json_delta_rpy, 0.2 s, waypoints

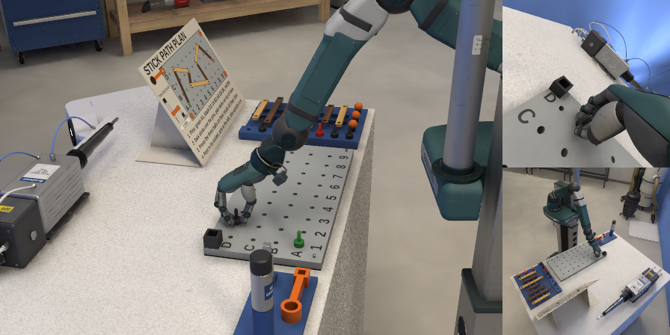R 104 591 939, -2 2 -100, 13 99 2, 12, tips 15 32 124, 25 57 126, 6 61 125. Base. Camera -1160 471 1774, 87 6 -49, 5 -100 -4

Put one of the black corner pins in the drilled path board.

{"arm": {"position": {"x": 0.0, "y": 0.4, "z": -4.1}, "rotation": {"roll": -0.1, "pitch": -0.1, "yaw": 0.1}, "grip": 0.00, "thumb": {"thumb_x": 0.5, "thumb_y": 3.0, "thumb_z": -1.0}, "index": {"index_x": -0.5, "index_y": -1.0, "index_z": -0.5}, "middle": {"middle_x": 0.0, "middle_y": -1.0, "middle_z": -0.5}}}
